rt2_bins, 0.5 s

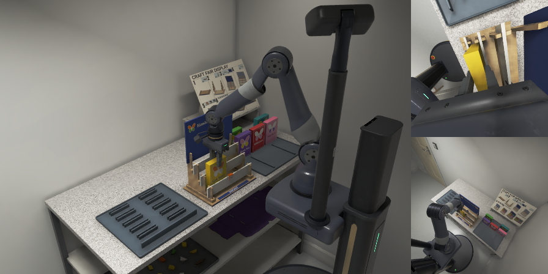R 428 166 966, 0 0 -100, 100 -1 0, 27. Base. Camera -543 1163 1821, 64 -62 -46, -70 -71 -2

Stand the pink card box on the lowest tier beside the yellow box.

0 128 128 136 128 128 130 162 128 128 128
